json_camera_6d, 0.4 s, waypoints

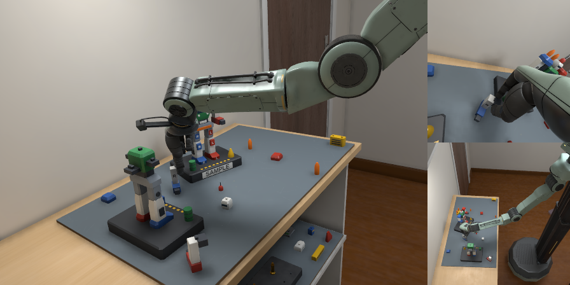R -96 63 959, 7 91 42, -18 -40 90, 6, tips 19 36 148, 21 71 150, 8 52 79, -13 50 70. Base. Camera 476, -8 -93 -36
{"arm": {"position": [-0.096, 0.063, 0.959], "rotation": [-0.981, 0.135, -0.140, -0.183, -0.399, 0.899], "gripper": 0.006, "thumb": [0.019, 0.036, 0.148], "index": [0.021, 0.071, 0.150], "middle": [0.008, 0.052, 0.079], "ring": [-0.013, 0.050, 0.070]}, "base": [0.000, 0.000, 0.000]}

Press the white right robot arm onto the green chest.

{"arm": {"position": [-0.091, 0.032, 0.932], "rotation": [-0.928, 0.199, -0.316, -0.370, -0.365, 0.854], "gripper": 0.000, "thumb": [0.021, 0.056, 0.142], "index": [0.024, 0.052, 0.143], "middle": [0.008, 0.054, 0.075], "ring": [-0.013, 0.052, 0.068]}, "base": [0.000, 0.000, 0.000]}
